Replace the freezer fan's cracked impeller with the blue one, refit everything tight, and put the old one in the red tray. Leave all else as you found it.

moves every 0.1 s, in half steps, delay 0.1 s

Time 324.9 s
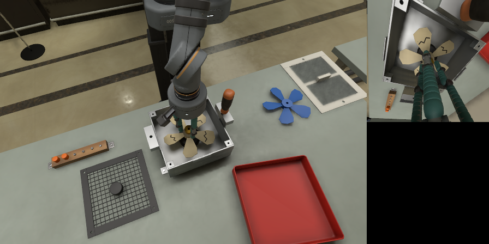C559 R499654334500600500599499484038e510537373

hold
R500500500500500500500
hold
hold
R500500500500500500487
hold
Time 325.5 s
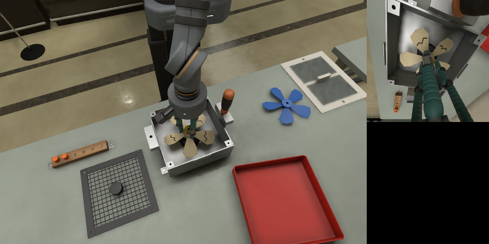C559 R499654334500600500598500482037e510536373

hold
hold
R499500501501492501495
R499500501501450501500e503504506
R499500501500406500500
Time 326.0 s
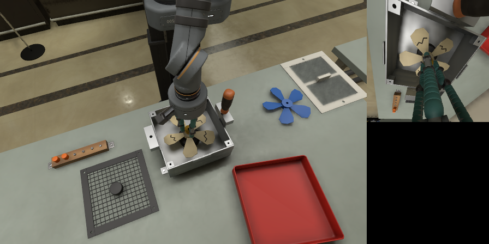C559 R499654334500600500600500497027e511537373

R499500501500386500500
R499500501500382500500
R500500500500382500500
R500500500500382500500
R500500500500382500500
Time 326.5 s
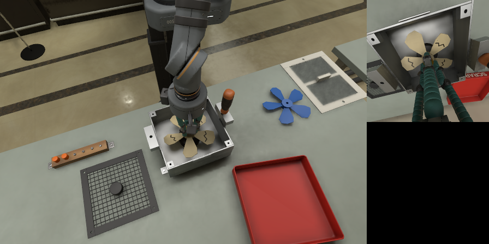C559 R499653334500600500550500587027e510536372

R500500500500382500500e500498500
R500500500500380500500
R500500500500380500500
R501500501500382500500
R501500501500382500500
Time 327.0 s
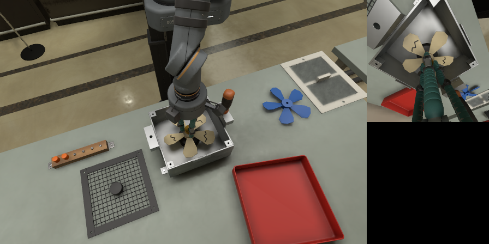C559 R499653334500600500446500584027e510535371

R501500501500382500500
R501500501500382500500e503498500
R501500501500382500500
R500500503500382500500
R500500503500382500500
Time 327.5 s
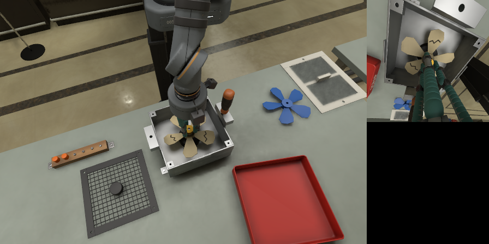C559 R499653334500600500400500490027e510533369

R500500503500382500500
R500500503500382500500e500500497
R500500503501382501500
R500500503501380501500
R500500503501380501500
